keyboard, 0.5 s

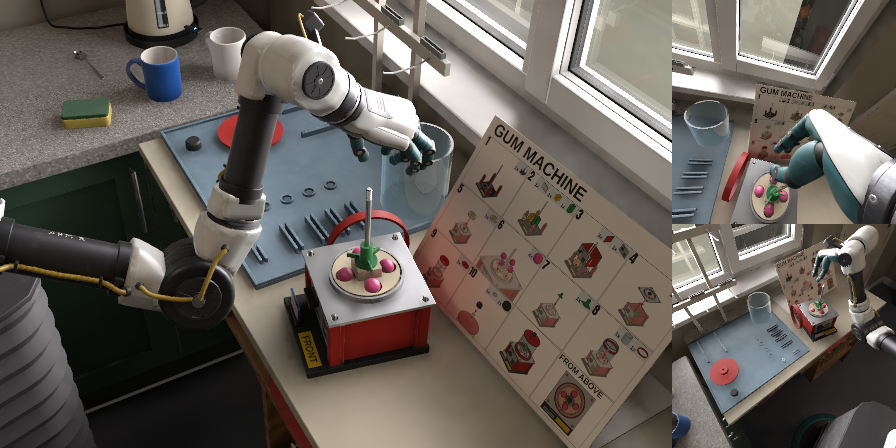R 67 659 896, 2 95 32, 99 -5 11, 21, tips 15 20 125, 21 51 126, 4 60 125, -12 94 122, -27 76 109. Base. Camera 969, 0 66 75, 100 0 0

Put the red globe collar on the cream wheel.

> x14 thumb 0 8 0 middle 0 -7 0 ring 0 -8 0 little 0 -7 0
